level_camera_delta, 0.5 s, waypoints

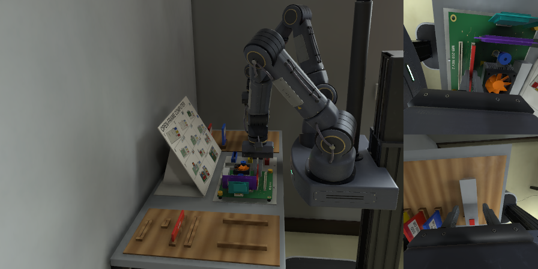R 221 563 1719, 0 100 0, 99 0 -15, 56. L 175 632 1261, 0 100 1, -98 0 19, 6. Base. Camera 679, -2 35 94, 100 5 0

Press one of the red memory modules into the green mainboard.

R501500500 L501519500500500500494
